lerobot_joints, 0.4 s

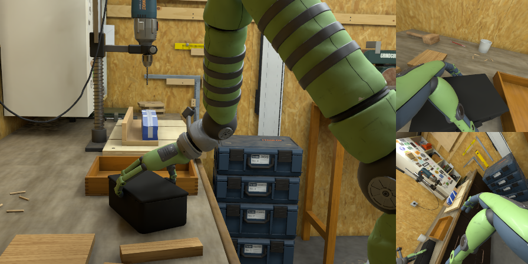R joints -3 35 -7 108 -84 -52 116, 647 -32 216, -15 96 -24, 99 15 -4, 118, tips 15 -28 141, 23 110 144, 6 110 144. L joints 40 18 12 126 67 -53 12, 506 611 76, 57 25 -79, 45 -89 4, 118, tips 16 28 140, 23 -113 143, 7 -114 142. Torso joints 435. Camera -519 593 413, 98 -10 -19, -9 -100 3
{"right_j1.pos": -3.2, "right_j2.pos": 34.9, "right_j3.pos": -7.3, "right_j4.pos": 108.3, "right_j5.pos": -83.7, "right_j6.pos": -52.4, "right_j7.pos": 116.5, "right_grip.pos": 100, "right_thumb_x.pos": 15.1, "right_thumb_y.pos": -27.7, "right_thumb_z.pos": 140.8, "right_index_x.pos": 23.2, "right_index_y.pos": 110.2, "right_index_z.pos": 143.8, "right_middle_x.pos": 6.2, "right_middle_y.pos": 110.4, "right_middle_z.pos": 143.8, "left_j1.pos": 39.8, "left_j2.pos": 18.3, "left_j3.pos": 11.6, "left_j4.pos": 126.5, "left_j5.pos": 67.5, "left_j6.pos": -52.7, "left_j7.pos": 12.5, "left_grip.pos": 100, "left_thumb_x.pos": 15.8, "left_thumb_y.pos": 27.7, "left_thumb_z.pos": 140.4, "left_index_x.pos": 23.3, "left_index_y.pos": -113.0, "left_index_z.pos": 142.7, "left_middle_x.pos": 6.6, "left_middle_y.pos": -114.0, "left_middle_z.pos": 142.3, "t1.pos": 435.1}

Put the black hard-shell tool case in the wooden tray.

{"right_j1.pos": -3.2, "right_j2.pos": 34.8, "right_j3.pos": -7.3, "right_j4.pos": 108.3, "right_j5.pos": -83.7, "right_j6.pos": -52.4, "right_j7.pos": 116.5, "right_grip.pos": 100, "right_thumb_x.pos": 15.1, "right_thumb_y.pos": -27.7, "right_thumb_z.pos": 140.8, "right_index_x.pos": 23.2, "right_index_y.pos": 110.1, "right_index_z.pos": 143.8, "right_middle_x.pos": 6.2, "right_middle_y.pos": 110.4, "right_middle_z.pos": 143.8, "left_j1.pos": 38.9, "left_j2.pos": 14.2, "left_j3.pos": 12.0, "left_j4.pos": 126.1, "left_j5.pos": 72.2, "left_j6.pos": -51.4, "left_j7.pos": 7.0, "left_grip.pos": 94, "left_thumb_x.pos": 15.2, "left_thumb_y.pos": 3.8, "left_thumb_z.pos": 146.4, "left_index_x.pos": 22.0, "left_index_y.pos": -89.3, "left_index_z.pos": 146.2, "left_middle_x.pos": 6.5, "left_middle_y.pos": -99.6, "left_middle_z.pos": 144.1, "t1.pos": 435.0}
